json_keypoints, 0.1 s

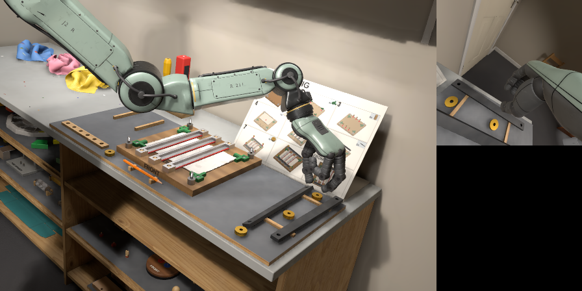R 586 -547 893, 0 -5 -100, -2 -100 5, 30, tips 19 32 148, 30 81 150, 9 81 150, -14 48 79. Base. Camera -349 -937 1406, 72 55 -42, 64 -75 12
{"arm": {"points": [586.0, -540.6, 1012.6, 586.0, -522.1, 891.4, 585.0, -572.2, 894.2], "thumb": [19.4, 31.5, 148.5], "index": [30.3, 80.9, 149.8], "middle": [8.5, 80.8, 149.6], "ring": [-13.6, 48.1, 79.5]}, "base": [0.0, 0.0, 0.000]}

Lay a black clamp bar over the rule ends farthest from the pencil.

{"arm": {"points": [586.0, -540.7, 992.4, 586.1, -522.3, 871.2, 585.1, -572.3, 874.0], "thumb": [19.5, 31.3, 148.5], "ring": [-13.6, 48.1, 79.6]}, "base": [0.2, 0.0, 0.000]}
